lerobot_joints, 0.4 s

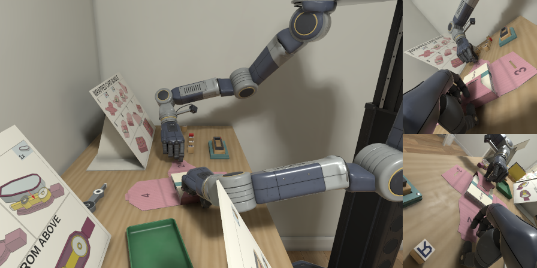R joints 55 48 -62 43 85 -89 -110, 469 -332 3, 1 11 -99, 5 99 11, 15, tips 17 26 106, 17 68 108, 6 44 74, -10 41 66, -21 39 59. L joints -10 25 -6 54 69 -67 -91, 482 -80 15, 4 -45 -89, -9 89 -45, 5, tips 17 -33 105, 19 -61 104, 7 -44 66, -10 -40 60, -22 -40 54. Torso joints 644. Base. Camera 702 508 430, -33 -88 -35, -94 35 2
{"right_j1.pos": 55.1, "right_j2.pos": 48.0, "right_j3.pos": -62.0, "right_j4.pos": 43.3, "right_j5.pos": 84.6, "right_j6.pos": -88.7, "right_j7.pos": -109.7, "right_grip.pos": 16, "right_thumb_x.pos": 16.9, "right_thumb_y.pos": 25.9, "right_thumb_z.pos": 106.4, "right_index_x.pos": 17.2, "right_index_y.pos": 68.3, "right_index_z.pos": 108.2, "right_middle_x.pos": 5.9, "right_middle_y.pos": 43.6, "right_middle_z.pos": 74.3, "right_ring_x.pos": -9.6, "right_ring_y.pos": 40.6, "right_ring_z.pos": 66.0, "right_little_x.pos": -21.1, "right_little_y.pos": 38.7, "right_little_z.pos": 59.3, "left_j1.pos": -10.0, "left_j2.pos": 25.1, "left_j3.pos": -5.8, "left_j4.pos": 54.5, "left_j5.pos": 68.6, "left_j6.pos": -67.2, "left_j7.pos": -91.0, "left_grip.pos": 5, "left_thumb_x.pos": 17.4, "left_thumb_y.pos": -32.5, "left_thumb_z.pos": 104.9, "left_index_x.pos": 18.6, "left_index_y.pos": -60.8, "left_index_z.pos": 103.8, "left_middle_x.pos": 6.6, "left_middle_y.pos": -44.0, "left_middle_z.pos": 66.4, "left_ring_x.pos": -9.8, "left_ring_y.pos": -39.8, "left_ring_z.pos": 60.2, "left_little_x.pos": -21.9, "left_little_y.pos": -39.6, "left_little_z.pos": 54.4, "t1.pos": 643.7, "forward.pos": 0.0, "left.pos": 0.0, "turn_left.pos": 0.0}

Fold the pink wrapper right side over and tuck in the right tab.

{"right_j1.pos": 54.5, "right_j2.pos": 48.3, "right_j3.pos": -64.0, "right_j4.pos": 42.4, "right_j5.pos": 86.4, "right_j6.pos": -87.1, "right_j7.pos": -109.9, "right_grip.pos": 16, "right_thumb_x.pos": 16.9, "right_thumb_y.pos": 25.8, "right_thumb_z.pos": 106.4, "right_index_x.pos": 16.9, "right_index_y.pos": 68.6, "right_index_z.pos": 108.0, "right_middle_x.pos": 5.8, "right_middle_y.pos": 43.7, "right_middle_z.pos": 74.3, "right_ring_x.pos": -9.7, "right_ring_y.pos": 40.7, "right_ring_z.pos": 65.9, "right_little_x.pos": -20.8, "right_little_y.pos": 38.7, "right_little_z.pos": 59.2, "left_j1.pos": -10.2, "left_j2.pos": 25.3, "left_j3.pos": -5.9, "left_j4.pos": 54.0, "left_j5.pos": 68.5, "left_j6.pos": -66.9, "left_j7.pos": -91.1, "left_grip.pos": 5, "left_thumb_x.pos": 17.6, "left_thumb_y.pos": -33.0, "left_thumb_z.pos": 105.1, "left_index_x.pos": 17.6, "left_index_y.pos": -61.9, "left_index_z.pos": 107.7, "left_middle_x.pos": 6.6, "left_middle_y.pos": -44.0, "left_middle_z.pos": 66.7, "left_ring_x.pos": -9.9, "left_ring_y.pos": -40.4, "left_ring_z.pos": 60.0, "left_little_x.pos": -21.7, "left_little_y.pos": -39.6, "left_little_z.pos": 54.5, "t1.pos": 642.5, "forward.pos": 0.0, "left.pos": 0.0, "turn_left.pos": 0.0}
